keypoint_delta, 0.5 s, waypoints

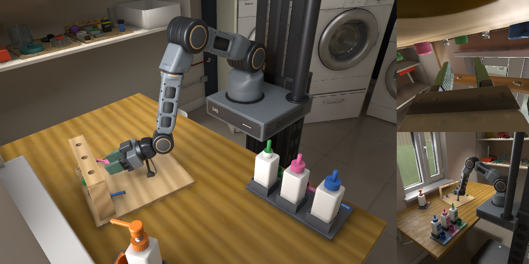R -318 578 711, -93 31 -20, 21 0 -98, 44. Base. Camera 647, -3 55 84, 100 5 0

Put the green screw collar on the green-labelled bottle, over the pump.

R415527482501504499502504499 B500500500
